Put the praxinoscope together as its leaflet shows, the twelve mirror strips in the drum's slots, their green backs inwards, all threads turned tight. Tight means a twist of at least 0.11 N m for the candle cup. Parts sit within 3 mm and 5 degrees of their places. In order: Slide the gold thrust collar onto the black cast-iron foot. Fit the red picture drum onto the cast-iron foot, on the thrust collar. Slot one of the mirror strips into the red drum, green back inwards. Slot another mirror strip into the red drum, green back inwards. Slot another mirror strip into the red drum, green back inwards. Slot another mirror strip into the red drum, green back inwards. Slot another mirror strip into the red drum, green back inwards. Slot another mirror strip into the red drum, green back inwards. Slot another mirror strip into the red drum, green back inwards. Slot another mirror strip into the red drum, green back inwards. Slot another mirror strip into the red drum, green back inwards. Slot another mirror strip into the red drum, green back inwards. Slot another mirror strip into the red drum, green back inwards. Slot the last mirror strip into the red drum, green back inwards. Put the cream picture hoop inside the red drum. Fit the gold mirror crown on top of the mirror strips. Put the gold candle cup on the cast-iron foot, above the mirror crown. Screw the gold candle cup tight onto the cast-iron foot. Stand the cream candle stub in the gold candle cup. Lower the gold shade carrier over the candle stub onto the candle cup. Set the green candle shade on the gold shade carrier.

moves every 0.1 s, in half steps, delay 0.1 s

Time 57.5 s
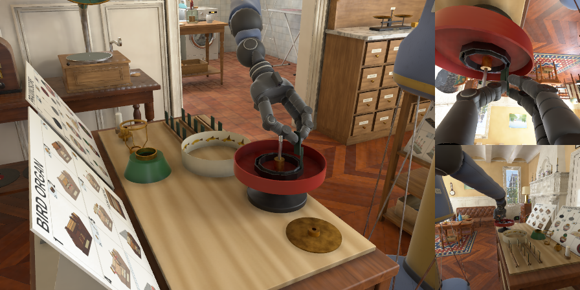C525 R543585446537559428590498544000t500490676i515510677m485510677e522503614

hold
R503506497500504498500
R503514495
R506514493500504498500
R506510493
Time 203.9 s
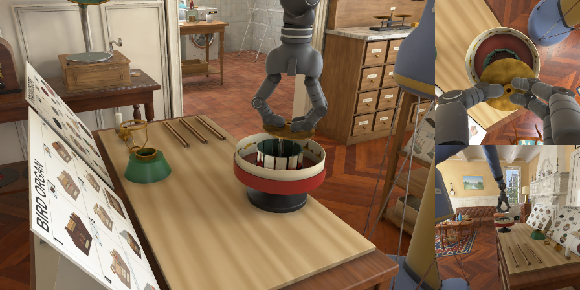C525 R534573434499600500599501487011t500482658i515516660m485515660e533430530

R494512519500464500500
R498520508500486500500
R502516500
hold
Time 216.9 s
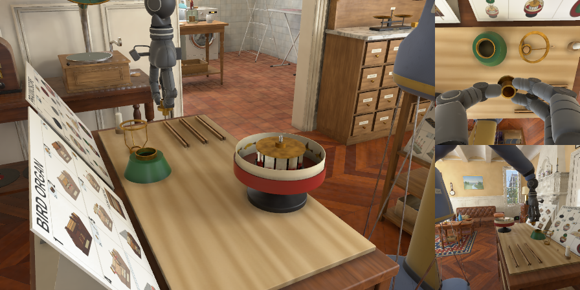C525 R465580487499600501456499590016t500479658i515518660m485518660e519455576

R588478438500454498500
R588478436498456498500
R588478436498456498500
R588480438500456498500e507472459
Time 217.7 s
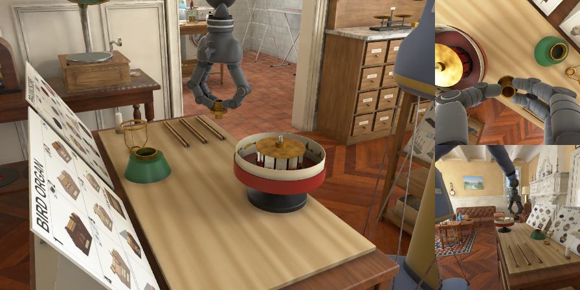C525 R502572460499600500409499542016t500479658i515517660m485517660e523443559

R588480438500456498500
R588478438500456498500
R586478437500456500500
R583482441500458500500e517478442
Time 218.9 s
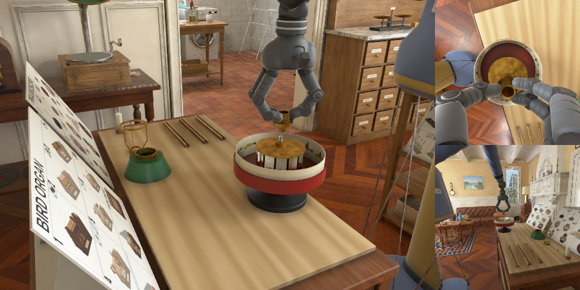C525 R533571438500600500401500486016t500479659i515517660m485517660e528436536

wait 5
R502498498
hold
hold
hold
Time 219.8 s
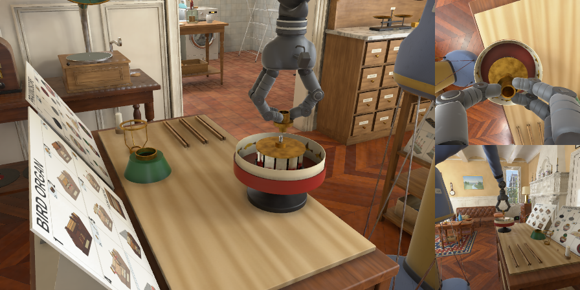C525 R533571438500600500401500486016t500479659i515517660m485517660e528437536

R502506500499500504500
R500514500
R500514498502500502500
R502510498
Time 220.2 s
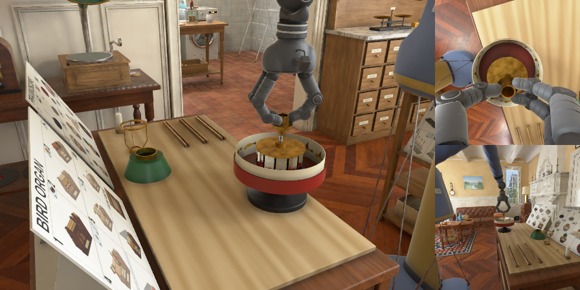C525 R533574438498600500401498486016t500479659i515517660m485517660e528438535

R502510498500500502500
R502508500
R502504500
hold
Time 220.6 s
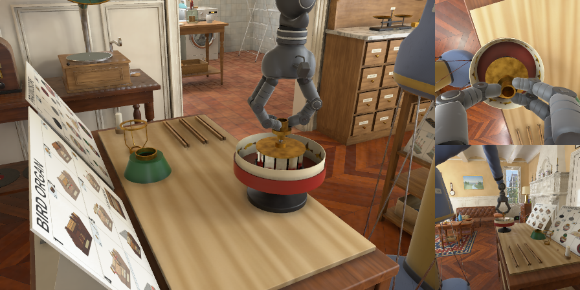C525 R533576438497600500401497486016t500478659i515517660m485517660e527439535

hold
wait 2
R504500499501534496500
R504502499499570494500
R502504498499590496500
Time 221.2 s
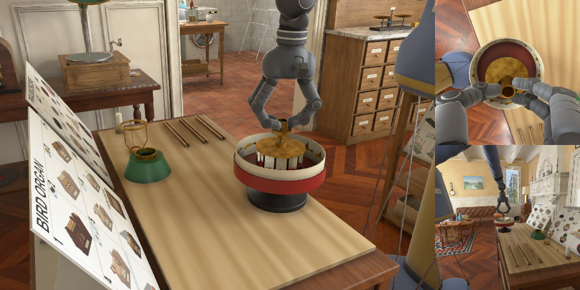C525 R533576438499600501400499503016t500478659i515517660m485517660e525442536

R504504499500598498500
R505502497500600500500e487534505
R505502497500598500500
R505502497500598500500
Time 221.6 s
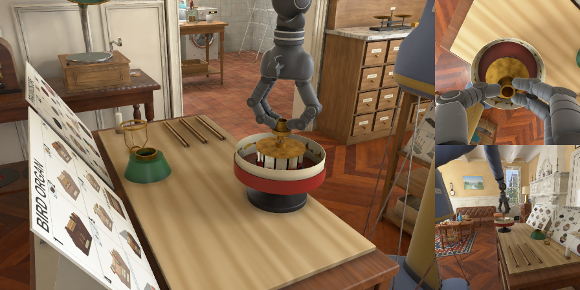C525 R532576438500600500427499568017t500478659i515517660m485517660e522449538

R503502497500598500500
R502502498500596500500
R502502498500596500500e488532506
R502502498500598500500
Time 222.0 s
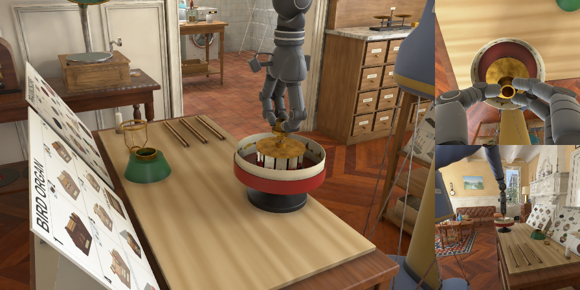C525 R532576438500600501490499600017t500478659i515517660m485517660e520455539

R502502498500598500500
R502502498500598500500e488534506
R500502498500598500500
R500502498500596500500
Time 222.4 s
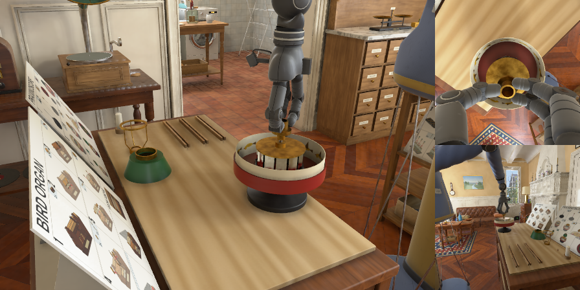C525 R532576438500600501559499581017t500478659i515517660m485517660e518461541

R502502498500596500500e492528506
R502502500500598502500
R502502500500598502500e495520503
R502502500500594500500e502492498
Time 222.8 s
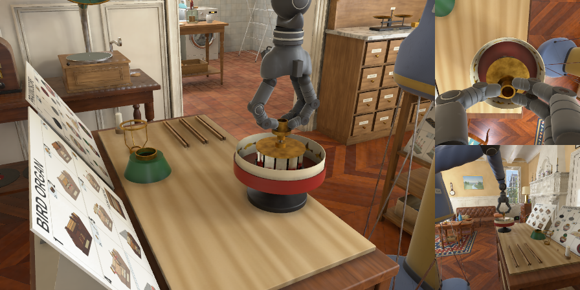C525 R532576438500600500599500513017t500478659i515517660m485517660e517466542

R502502500500590500500e502492498
R502502500500590500500
R502502500500590500500e495518503
R502502500500590500500e503490497
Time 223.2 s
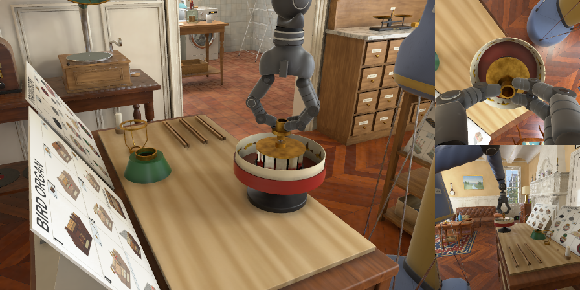C525 R532576438500600500585500448017t500478659i515517660m485517660e517466542

R502502500500592500500i500493496m500492495e503490497
R502502500502596500500
R502502500502594500500e493524503
R502502500500592502500e500500500
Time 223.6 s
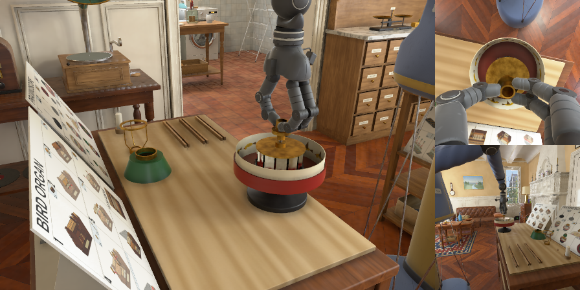C525 R533576438500600501540500408017t500478659i515517660m485517660e517466542

R502502500500592502500e504486499
R504502501500594500500
R504502501500594500500e496516501
R504502501500592500500e507474495
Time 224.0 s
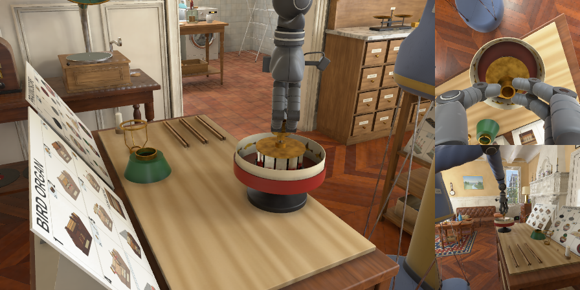C525 R533576438500600500464500407017t500478659i515517659m485517659e517465542

R504502501500584500500e515450489
R504500501500552500500e510470492
R504500501500520498500
hold
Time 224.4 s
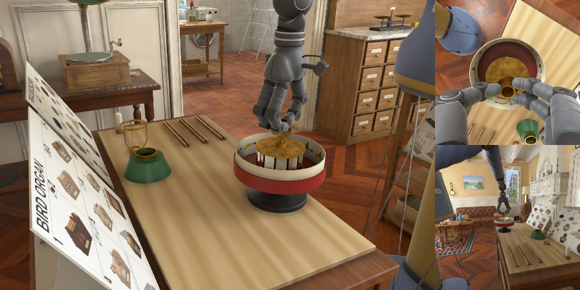C525 R533576438500600500431500428017t500478659i515517659m485518659e519458541

hold
R504502501t500503500i500496499m500495498
Rt500501500i500499500m500499500
Rt500499500i500501500m500501500
Rt500497500i500503500m500503500
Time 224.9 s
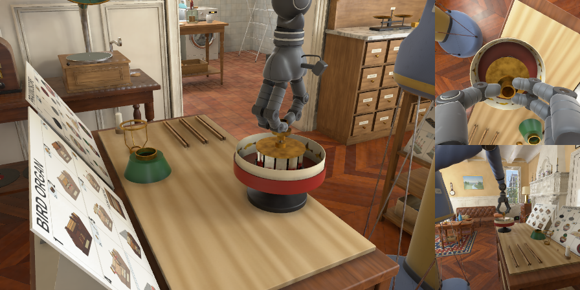C525 R533576438500600500430500428018t500478659i515518660m485518660e519458541

Rt500496500i500504500m500504500
hold
Rt500499500i500503500m500503500
Rm500502500
Rm500502500
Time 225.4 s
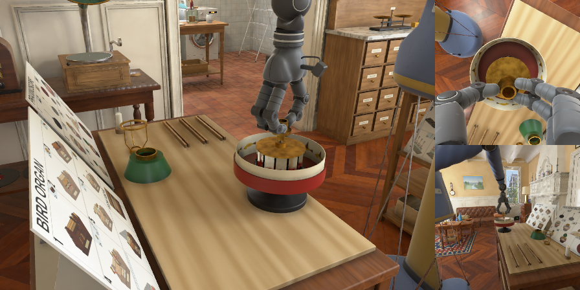C525 R533577438500600500430501428026t500474659i515523660m485523660e519458541

Ri500501500
R502498498500484502500
R502498498500452502500e505486495
R502498498500424500500
R502498498500410500500e510476494
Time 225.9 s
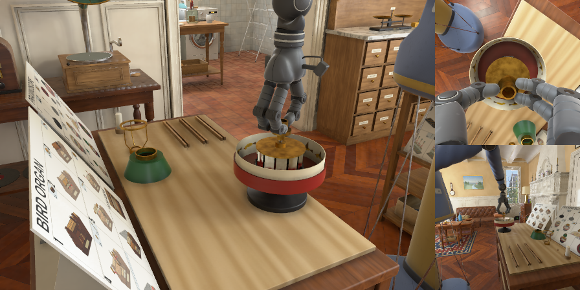C525 R533577438500600500457500410027t500474659i515524660m485524660e520455540

R500496500500406500500
R502496500500404500500
R502498498500404500500e510476490
R502498498500404500500
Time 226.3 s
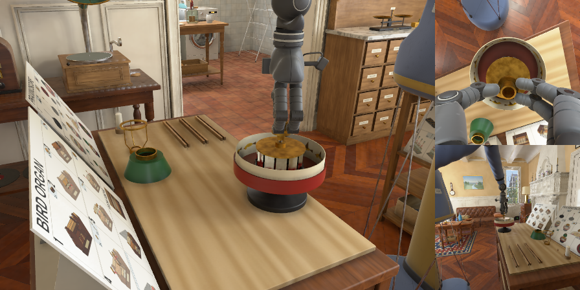C525 R532577438500600500518500402027t500474659i515524660m485524660e522449539

R503496497500404500500e513472489
R502498498500404500500
R503498497500402500500e515472487
R502498498500400502500
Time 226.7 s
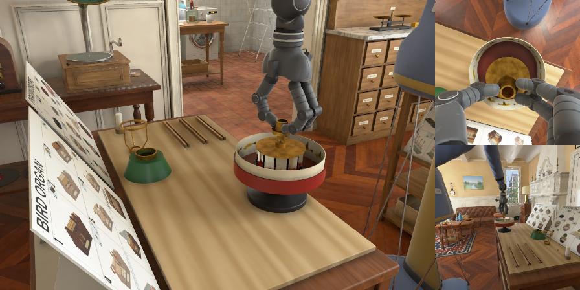C525 R532577438500600501579500438027t500474659i515524660m485524660e525443536

R502496498500400502500e518468486
R503496497500400500500
R503496497500398500500
R502498498500400500500e518472486
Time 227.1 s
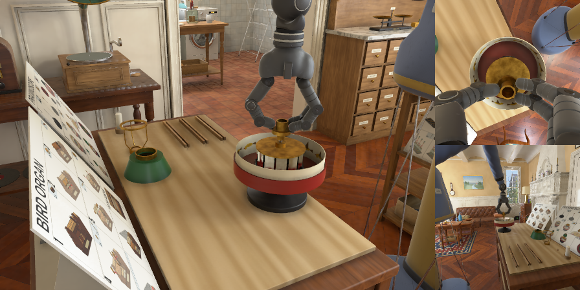C525 R532577438500600501600500509027t500474659i515524660m485524660e529436533

R502498498500400500500
R504498499500400500500e523468481
R504498499500400500500
R505496497500400500500
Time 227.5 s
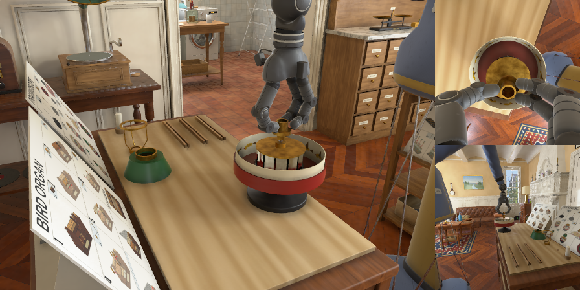C525 R532577438500600501559499581027t500474659i515524660m485524660e535428529

R503496497500400500500e523472479
R502498498500400500500
R504498499498400500500e528470478
R504498499498400500500
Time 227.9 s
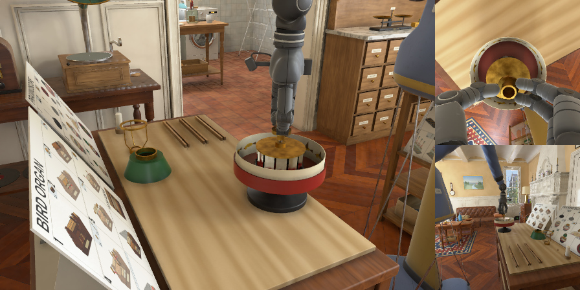C525 R533577438500600501496499600027t500474659i515524660m485524660e541421524

R504496499500400500500
R504498499500398500500
R502498498500398500500e530474474
R504498501500400500500
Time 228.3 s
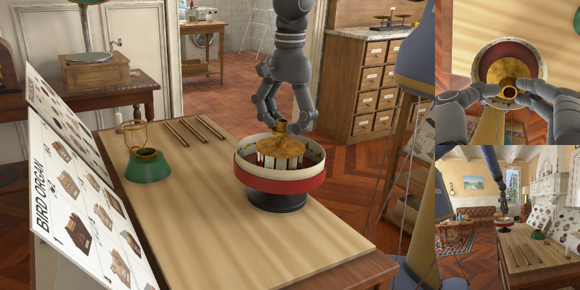C525 R533577438500600501428499570027t500474659i515524660m485524660e548414518

R504496501500402500500
R504498501498406500500e503498495
R502496498498412500500e475520519
R500498500500440500500e474522517
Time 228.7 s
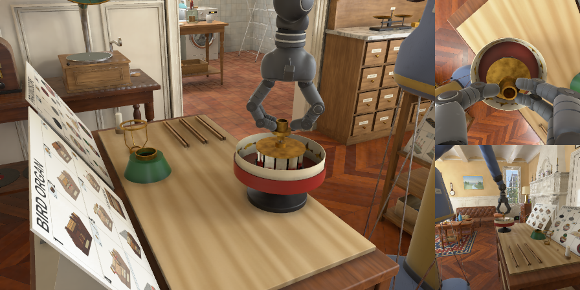C525 R533577438500600501400500505027t500474659i515524660m485524660e549412518

hold
R505498497500496500500
R507498497
Rt500502500i500499500m500499500
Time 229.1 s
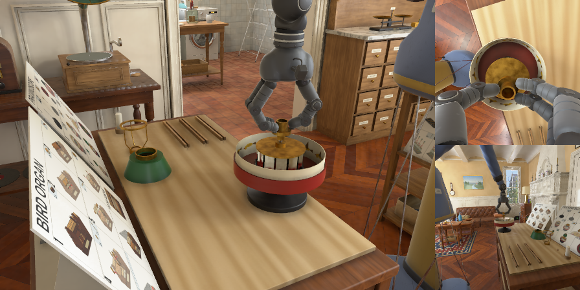C525 R533577438500600500401500486027t500474659i515524660m485524660e548413518

Rt500506500i500495500m500495500
hold
Ri500495500m500495500
Rt500498499i500495500m500501500
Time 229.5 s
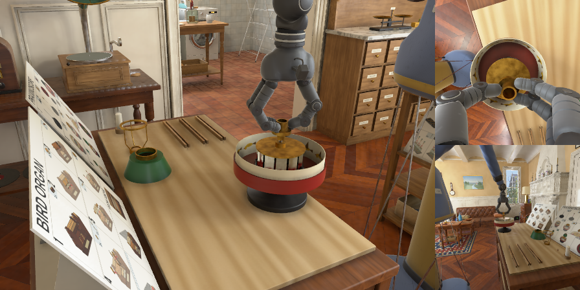C525 R533577438500600500401500486018t500479659i515519660m485520660e548413518

Ri500495500m500501500
Rt500501499i500500499m500498499
Rt500504498i500498498m500495498
hold
R502498498500524500500m500497499e467532521
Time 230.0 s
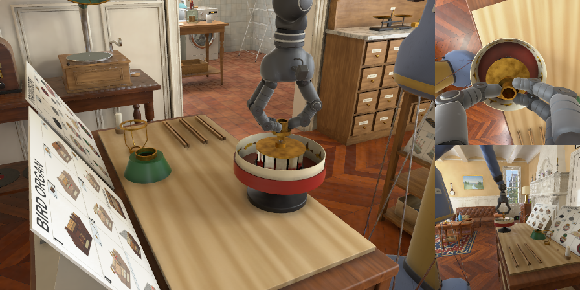C525 R533577438500600500401500488018t500478658i515518659m485520660e548413518

R502498498500560500500t500504499i500497499m500496499e441556542
R502498500500584500500m500495498e431572550
R502498500502596500500t500505498i500496499m500494498
R502498498502600500500i500495498m500494497
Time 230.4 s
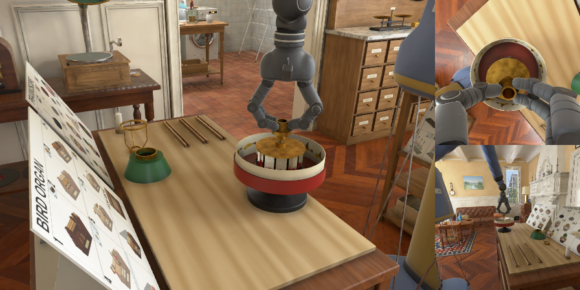C525 R533577438500600500409500541017t500479658i515517660m485519660e537425528

R504498499502600502500t500506497
R504498499500602500500m500494497
R504498499500602500500
R504498501500600500500e476538515
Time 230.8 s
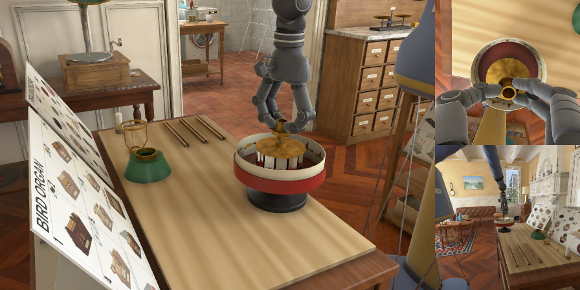C525 R532577438500600501462499592017t500479658i515518660m485520660e531433532

R504498499500600500500
R504498499500602500500
R504498499500602500500e481536512
R504498499500600500500
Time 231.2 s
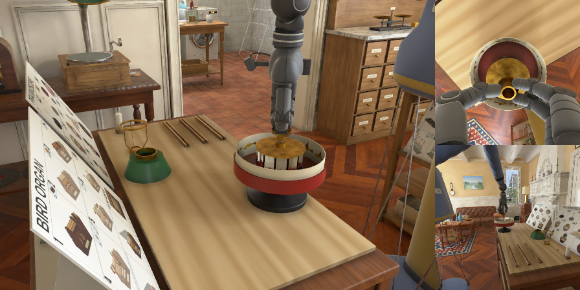C525 R532577438500600500536499593017t500479658i515517660m485519660e526440535

R504498499500600502500
R504498499500602502500e483536511
R504498499500598500500
R504498499500594500500e493516503
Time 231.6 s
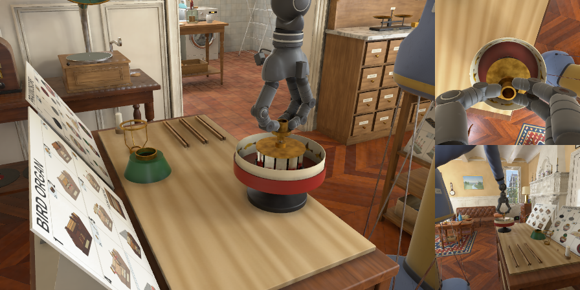C525 R532577438500600500590500544017t500479658i515517660m485519660e523448538

R504498499500590500500
R505498497500592500500e491522502
R502498498500594500500
R502498498500596500500
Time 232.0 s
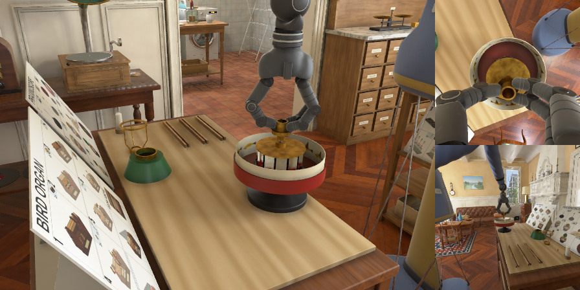C525 R532577438500600500597500476017t500479658i515517660m485519660e521451539

R502498498502596500500e489532504
R502498498502596500500
R503498497500596502500
R502498498500596502500e491528504
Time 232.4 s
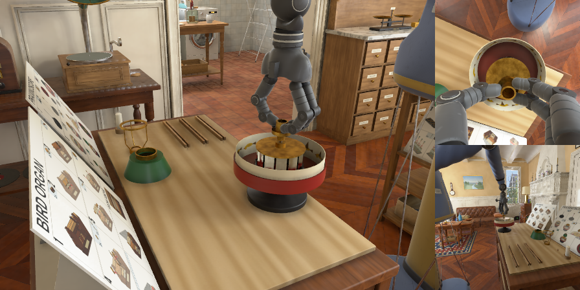C525 R533577438500600500557500418017t500479658i515517660m485519660e519458541

R502498498500596500500
R502498498502598500500
R502498498502598500500e494524501
R500498498500596500500
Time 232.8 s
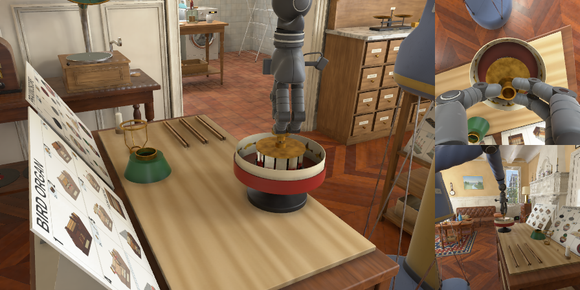C525 R533577438500600500479500402017t500479658i515517660m485519660e517463541

R502498498500592500500e500498498
R502498498500588500500e515450487
R500498498502566500500e522432484
R502498500500530500500
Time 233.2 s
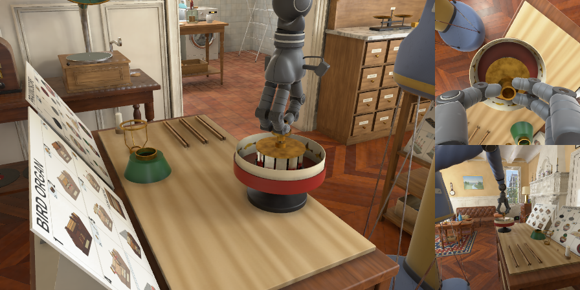C525 R533577438500600501433500426017t500479658i515517660m485519660e520456539

R500498500500508500500
Rt500505498i500497499
Rt500506497i500496498
Rt500503499i500498500m500497499
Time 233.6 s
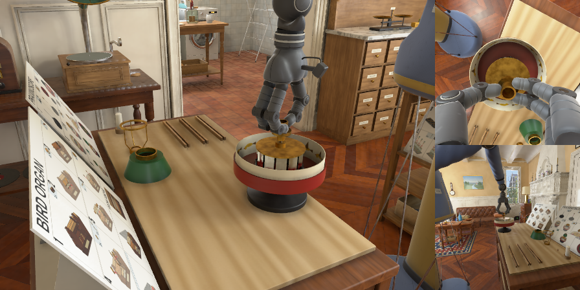C525 R533577438500600500430500429019t500477658i515518660m485520660e520455540

Rt500500499i500499500m500500501
Rt500498500i500502500m500502500
Rt500497500i500503500m500503500
Rt500497500i500504500m500504500
Rm500503500
R504496499i500504500
hold
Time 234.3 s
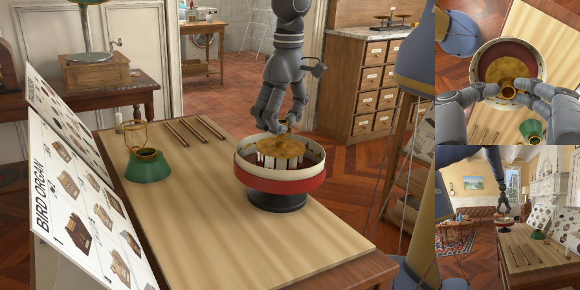C525 R532577438500600501430500429025t500475658i515521660m485523660e520455540

Rm500501500
hold
R502498498500480500500
R502498498500448500500e505486495
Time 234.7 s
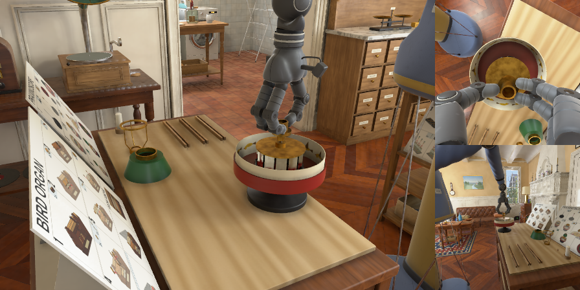C525 R533577438500600501434500425027t500474658i515524660m485524660e520454540

R502498498500422500500
R502498498500410500500
R502498498500406500500e512472492
R502496500500404500500
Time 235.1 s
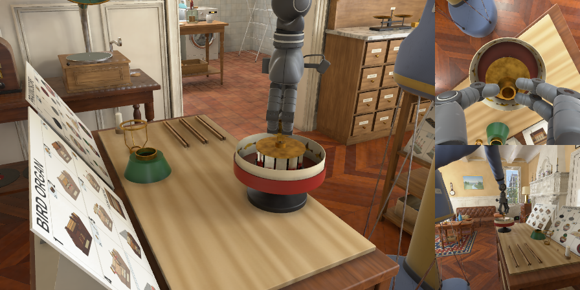C525 R532577438500600501492501400027t500474658i515524660m485524660e522449538

R502496498500402500500
R502498498500402500500e512474491
R502498498500402500500
R503496497500400502500e517468487
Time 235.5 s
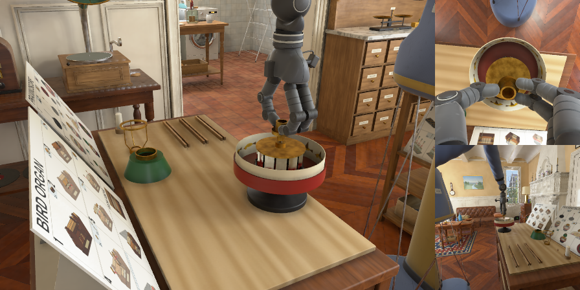C525 R532577438500600501561500421027t500474658i515524660m485524660e526442536

R502498498500400500500
R502498498500400500500e518470486
R503498497500400500500
R503496497500400500500e518470486
